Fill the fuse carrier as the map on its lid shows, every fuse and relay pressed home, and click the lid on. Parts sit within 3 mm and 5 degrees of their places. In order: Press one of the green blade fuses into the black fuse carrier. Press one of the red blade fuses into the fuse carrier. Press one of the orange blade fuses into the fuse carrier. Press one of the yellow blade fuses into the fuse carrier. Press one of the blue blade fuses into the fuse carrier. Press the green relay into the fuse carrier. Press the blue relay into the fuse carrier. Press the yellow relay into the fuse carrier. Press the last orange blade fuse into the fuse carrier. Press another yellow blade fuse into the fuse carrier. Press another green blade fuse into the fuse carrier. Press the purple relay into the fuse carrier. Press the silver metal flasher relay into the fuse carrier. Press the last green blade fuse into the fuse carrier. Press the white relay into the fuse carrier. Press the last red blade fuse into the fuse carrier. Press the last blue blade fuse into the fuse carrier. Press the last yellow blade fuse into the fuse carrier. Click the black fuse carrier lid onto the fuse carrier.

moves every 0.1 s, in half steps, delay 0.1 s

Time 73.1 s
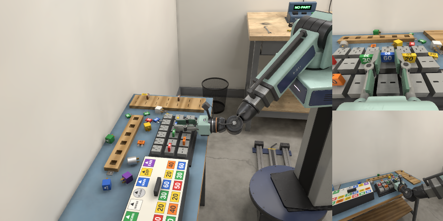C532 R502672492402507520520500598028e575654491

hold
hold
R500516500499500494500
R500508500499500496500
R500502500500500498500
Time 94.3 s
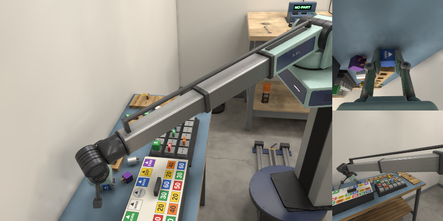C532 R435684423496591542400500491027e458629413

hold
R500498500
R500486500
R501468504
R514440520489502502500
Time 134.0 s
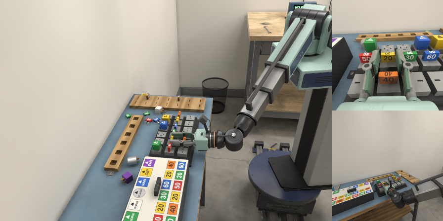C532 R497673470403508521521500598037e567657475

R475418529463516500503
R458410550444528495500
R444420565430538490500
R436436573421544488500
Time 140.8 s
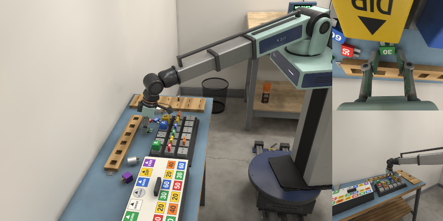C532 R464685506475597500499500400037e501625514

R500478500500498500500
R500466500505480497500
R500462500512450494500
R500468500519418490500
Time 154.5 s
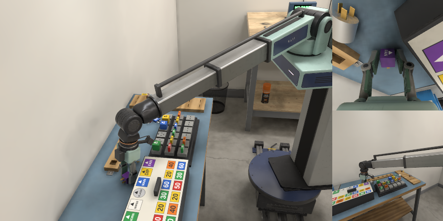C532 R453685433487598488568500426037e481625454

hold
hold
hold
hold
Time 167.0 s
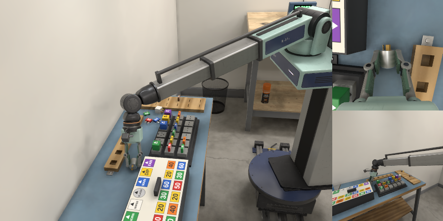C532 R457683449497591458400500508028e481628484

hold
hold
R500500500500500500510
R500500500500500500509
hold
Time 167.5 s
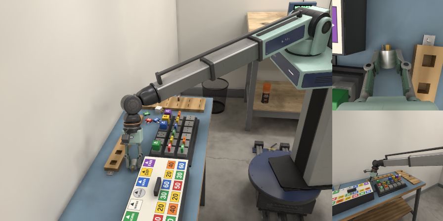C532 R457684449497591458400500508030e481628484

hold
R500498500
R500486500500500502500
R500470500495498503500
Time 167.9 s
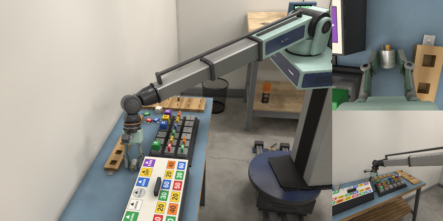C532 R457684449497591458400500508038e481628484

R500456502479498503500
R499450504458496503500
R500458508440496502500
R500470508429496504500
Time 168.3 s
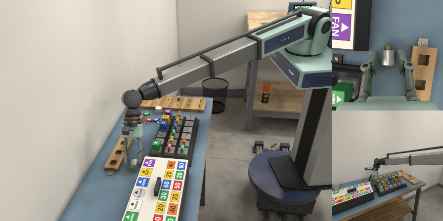C532 R457677449496584446400500506038e481625488

R500484508429500504500
R498496508437502506500
R499504506452504503500
R499508504467504502500
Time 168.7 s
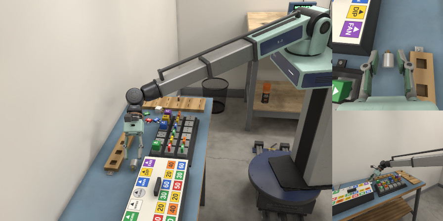C532 R457675450495559420400500506038e482634503

R500508502
hold
hold
hold
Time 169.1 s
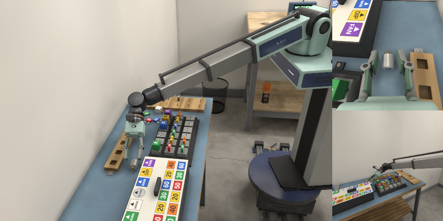C532 R457676451494550414400500507038e483641508

hold
R500508500
R502514500
R502526500500502500500
R502534500
R502538500
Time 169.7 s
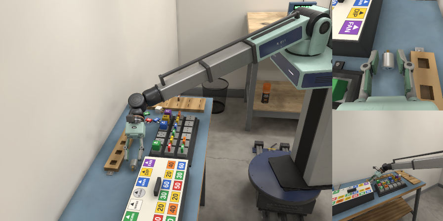C532 R457677451494550414400500507038e483643508

R500534500
R500526500
R500518500
hold
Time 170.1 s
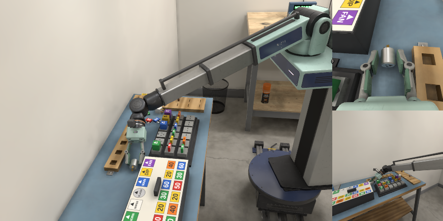C532 R457683451493550414400500508038e484648508

R500504500502500500462
hold
R500500500
hold
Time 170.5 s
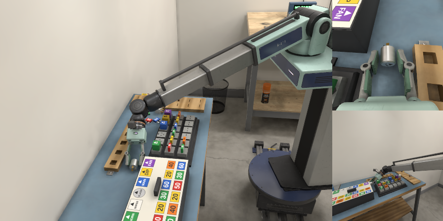C532 R457684451493550414400500508033e484649508

hold
hold
R500498500
R500486500
R500466502500500498500
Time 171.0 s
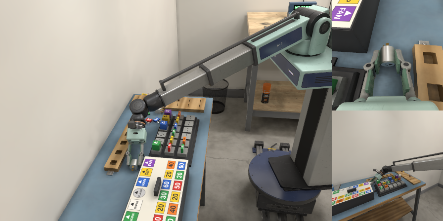C532 R457684451493551414400500508028e484648508

R504436507507500496500
R511410515518500492500
R522404528536502486500
R536412541554502478500
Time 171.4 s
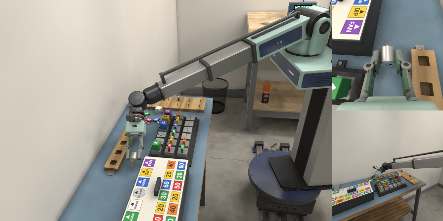C532 R458674452494555417400502508028e484640508

R541432553568504475500
R544446558574506472500
R546460560578508473500
R546470558580510475500
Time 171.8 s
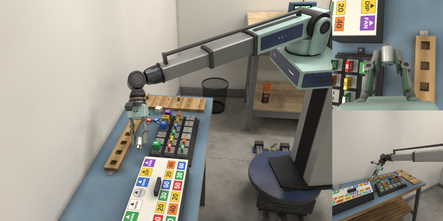C532 R464663460502581441401512513028e486617504

R548478560581510478500
R548484558583510480500
R548490558582512482500
R546496556582512484500
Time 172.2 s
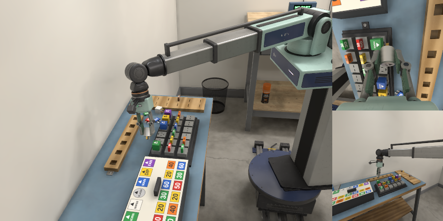C532 R472659469510598481404515524028e488604493

R546504556583512487500
R547514554581510488500
R542524549574508491500
R536534541563506494500
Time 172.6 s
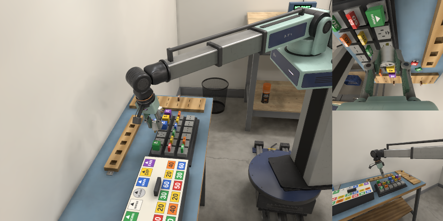C532 R479660478517596523407508536028e491604479

R524538528544504496500
R515538516525502498500
R506526508
R503514503
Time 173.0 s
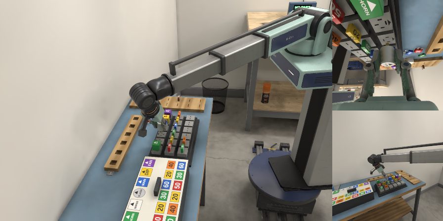C532 R483666483519587545408500539028e493613471

hold
hold
hold
R500506498500504500500
R499512498502506500500
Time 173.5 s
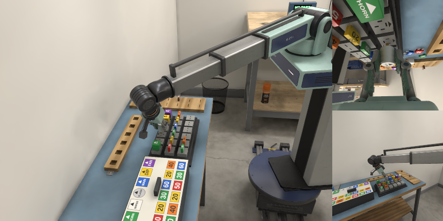C532 R483667483520587546408500539028e493615470

R499516498502506500500
R499516498
R500514500
R500514500
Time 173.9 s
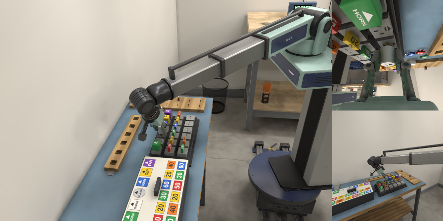C532 R483669483521586546409500542028e492617470

R500516500
R500520500
R500526500498500500500
R500532500
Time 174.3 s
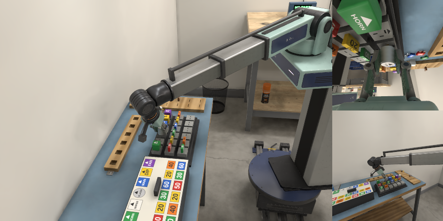C532 R483670483521586546409499542028e492619470

R502538500496500501500
R500542500
R500540500
hold
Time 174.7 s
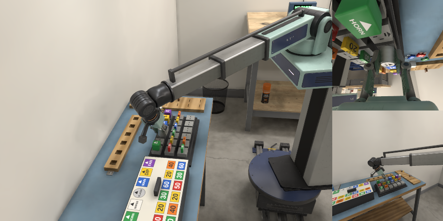C532 R483672483520587546409499542028e492620470

hold
R500522500
R500510500500500500500
R500504500
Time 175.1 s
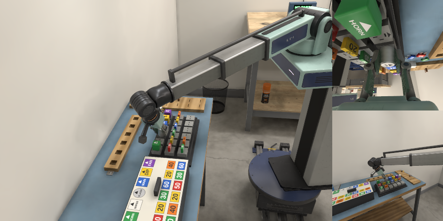C532 R483672483521587546409500542028e492620470

R500498500
R500496500
hold
hold
R500498500500500500510
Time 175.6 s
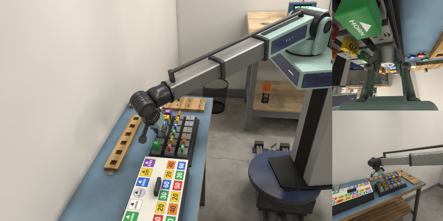C532 R483672483521587546409500542028e493620470

R500496500500500500506
R500486500
R500472500500500500504
R503454503
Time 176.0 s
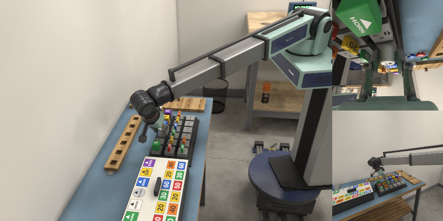C532 R483670483521587546409500542035e493618470

R509438512496494499500
R524436538488482499500
R537444570480468497500
R537462603474456498500
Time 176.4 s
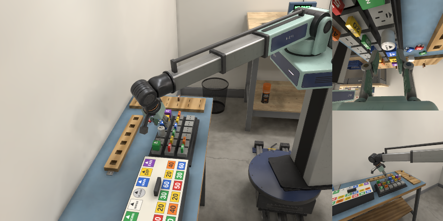C532 R485662486519588544407501537036e494611472

R526478627470446497500
R498496639469442499500
R469508643471442501500
R439520638475446502500
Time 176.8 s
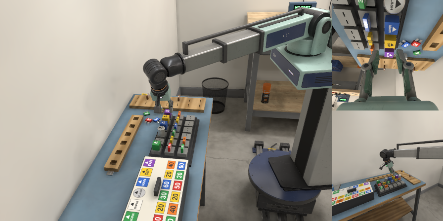C532 R488658505509594533401506509036e505604494

R420530631479450503500
R408542620483456504500
R406552612484460507500
R417562590488468506500
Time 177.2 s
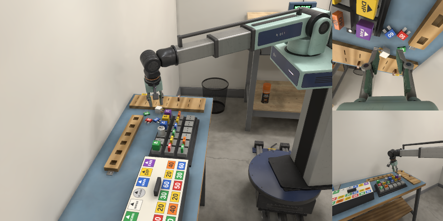C532 R473664528499598521402504478036e498607523

R437566569493476504500
R459560542495486503500
R479548522498492501500
R491530510
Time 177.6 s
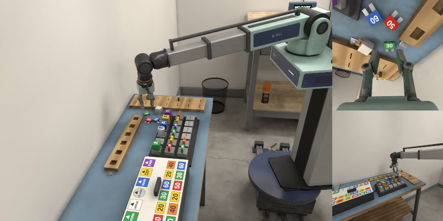C532 R465674537495598517405501468036e492615533

hold
hold
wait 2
R500506500
R500514500500498502500
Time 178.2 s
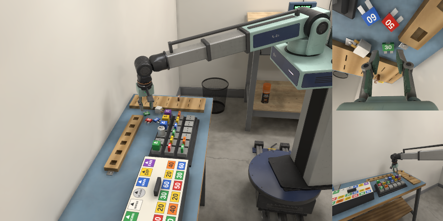C532 R465676538495598517405501467036e492617534

R500528502
R500538502500496502500
R500540502
R498534500
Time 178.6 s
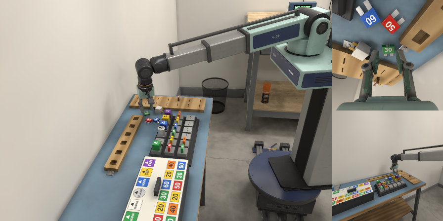C532 R465679538494598517406500466036e492620534

R500524500
R500518500
hold
R500504500500500500464
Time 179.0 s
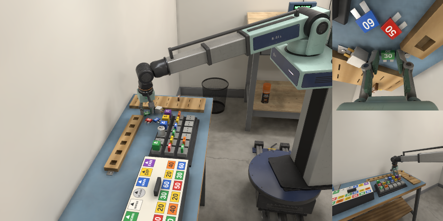C532 R464684538494598517406500466036e492624534

hold
R500500500
hold
R500498500
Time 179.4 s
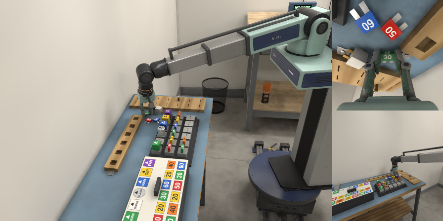C532 R464685538494598517406500466028e492624534

R500484500500500502500
R502466499499496504500
R510436492506482510500
R522412485515464514500
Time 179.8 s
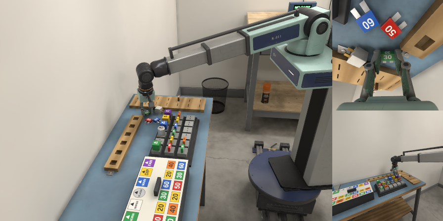C532 R464683538493598516406499465028e493623534

R535406475529438515500
R545412467540420512500
R550428462550408507500
R551442458557404503500
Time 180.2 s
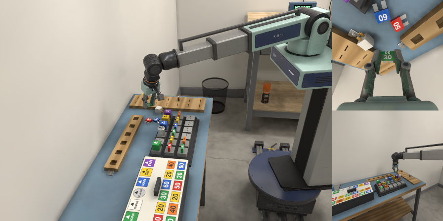C532 R470667534478594526423500436028e509611525

R553454459562402498500
R553462459567402495500
R555468459570404492500
R555472457573408488500
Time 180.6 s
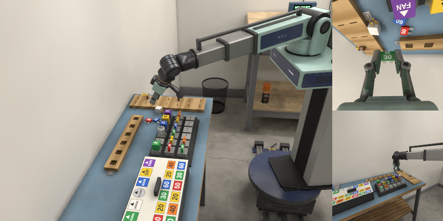C532 R478660527460583540467527410028e526611514

R555478457577410485500
R553482457580412484500
R553486459582414482500
R554488461585416481500
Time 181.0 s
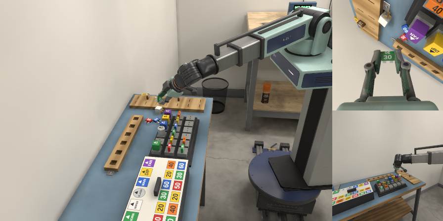C532 R486656522445569547508560420028e539614507

R554490461589420480500
R554494461593424481500
R552496461595426481500
R552500461597430482500
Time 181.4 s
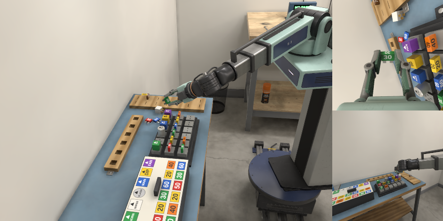C532 R496655515428550547544586477028e559622502

R552504461599432480500
R552508461601436480500
R552512461603438481500
R552516463605442483500
